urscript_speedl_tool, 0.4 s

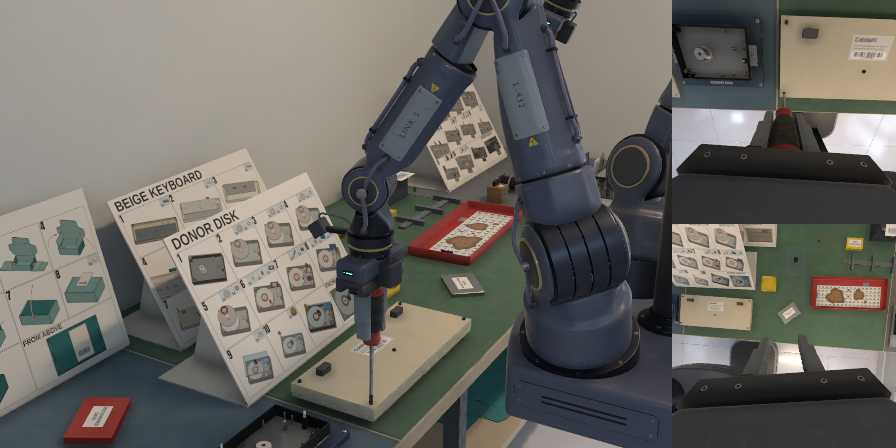R 345 291 1617, -36 92 16, 39 -1 92, 38. L 39 588 1176, 0 100 0, 58 0 81, 29. Base. Camera 754, -1 34 94, 100 2 0

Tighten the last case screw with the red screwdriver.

speedl(in_tool([0.000, 0.000, 0.000, 0.00, 0.00, 0.00]), a=5) # right
rq_move(166) # right
speedl(in_tool([0.001, -0.003, 0.000, 0.01, 0.02, 2.24]), a=5) # left
rq_move(255) # left
set_base([0.000, 0.000, 0.000])
